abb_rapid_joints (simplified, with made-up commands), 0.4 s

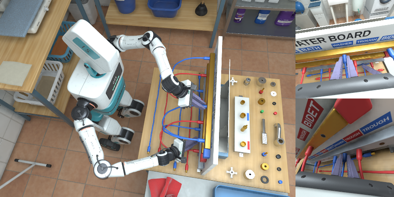R joints 84 50 -95 83 -57 25 -161, 665 -144 871, 55 67 -49, 10 -64 -76, 16. L joints 123 -4 -101 55 -93 82 -113, 646 -19 1089, 64 10 -76, 15 -99 0, 15. Torso joints 249. Base. Camera 606 -512 2159, -20 38 -90, 95 31 -8
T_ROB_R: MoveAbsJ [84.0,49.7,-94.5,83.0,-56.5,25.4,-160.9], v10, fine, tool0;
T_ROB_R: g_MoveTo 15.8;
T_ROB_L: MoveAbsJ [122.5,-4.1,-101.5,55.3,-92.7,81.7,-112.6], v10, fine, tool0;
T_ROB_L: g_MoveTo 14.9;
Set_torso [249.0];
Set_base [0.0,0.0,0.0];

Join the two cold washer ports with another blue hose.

T_ROB_R: MoveAbsJ [83.9,49.8,-94.3,82.9,-56.2,26.4,-161.2], v10, fine, tool0;
T_ROB_R: g_MoveTo 27.8;
T_ROB_L: MoveAbsJ [122.4,-4.3,-101.3,54.7,-92.3,82.0,-113.0], v10, fine, tool0;
T_ROB_L: g_MoveTo 27.9;
Set_base [-0.5,0.0,0.0];
